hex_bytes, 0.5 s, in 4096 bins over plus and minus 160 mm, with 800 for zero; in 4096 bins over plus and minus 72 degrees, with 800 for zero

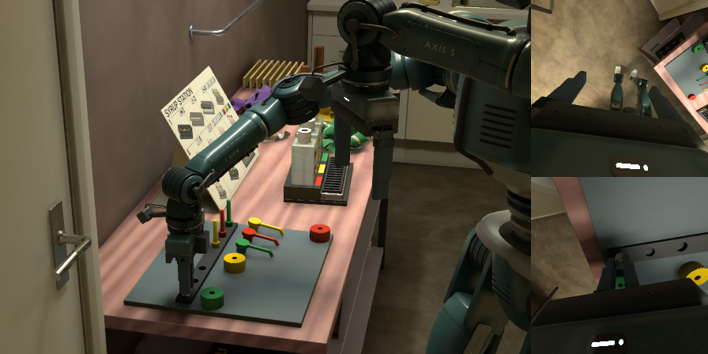R -151 839 1462, 0 100 0, 17 0 99, 14. L 129 446 1077, 0 100 0, -33 0 95, 110. Base. Camera 884, 0 39 92, 100 0 0

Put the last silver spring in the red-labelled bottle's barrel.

7BB909663800800800EFF800800800800800800000800800800
